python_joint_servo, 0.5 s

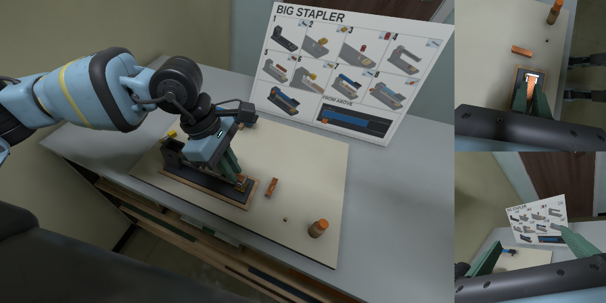R joints 100 62 -16 129 75 -84 -131, 491 -281 1194, 85 36 -38, 28 -93 -25, 110. L joints 111 42 -79 118 -84 72 -26, 432 70 877, -7 -46 -88, -99 16 0, 12. Torso joints 338. Base. Head 16 51. Camera 209 21 1232, 60 17 -78, 27 -96 0
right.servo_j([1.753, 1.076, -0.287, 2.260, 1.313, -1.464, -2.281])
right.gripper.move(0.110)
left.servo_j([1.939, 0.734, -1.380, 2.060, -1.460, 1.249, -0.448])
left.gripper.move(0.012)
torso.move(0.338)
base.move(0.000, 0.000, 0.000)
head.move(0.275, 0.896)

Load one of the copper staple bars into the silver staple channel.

left.servo_j([1.936, 0.733, -1.379, 2.055, -1.455, 1.249, -0.452])
left.gripper.move(0.024)
